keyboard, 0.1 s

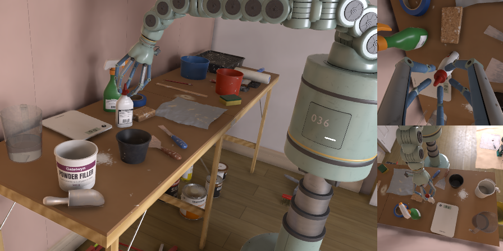R -188 452 1237, -35 93 10, 3 11 -99, 43, tips 0 -28 192, 26 -8 191, 16 22 191, -16 22 191, -26 -8 191. Camera 604, 5 42 91, 99 -11 0

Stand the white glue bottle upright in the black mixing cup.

> f1
